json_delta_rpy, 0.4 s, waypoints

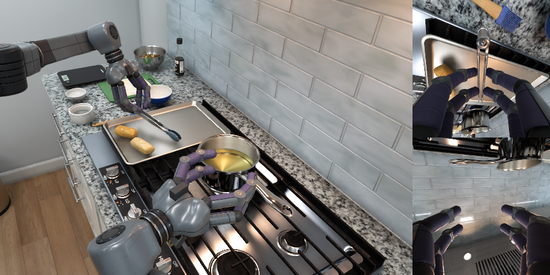R 584 126 283, 95 30 -2, -30 95 0, 83, tips 22 -51 176, 22 51 176, -22 51 176, -22 -51 176. L 613 732 117, 23 -32 -92, 93 36 11, 12, tips 22 16 177, 22 -15 176, -22 -12 173, -22 14 174. Camera 266 -292 744, 43 69 -58, 86 -51 4

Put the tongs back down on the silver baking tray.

{"right": {"position": {"x": 0.2, "y": -0.8, "z": -0.1}, "rotation": {"roll": 0.0, "pitch": 0.0, "yaw": -0.4}, "thumb": {"thumb_x": 0.0, "thumb_y": -0.7, "thumb_z": -0.1}, "index": {"index_x": 0.0, "index_y": -0.2, "index_z": 0.3}, "middle": {"middle_x": 0.0, "middle_y": 0.2, "middle_z": 0.0}, "ring": {"ring_x": 0.0, "ring_y": 0.1, "ring_z": 0.1}}, "left": {"position": {"x": -0.8, "y": 2.8, "z": -24.0}, "rotation": {"roll": -2.2, "pitch": -1.9, "yaw": 0.2}, "grip": 0.00, "thumb": {"thumb_x": -0.3, "thumb_y": -5.5, "thumb_z": -2.0}, "index": {"index_x": 1.0, "index_y": 8.1, "index_z": -3.0}, "middle": {"middle_x": 0.0, "middle_y": -3.3, "middle_z": 0.5}, "ring": {"ring_x": 0.0, "ring_y": 2.2, "ring_z": 0.3}}}
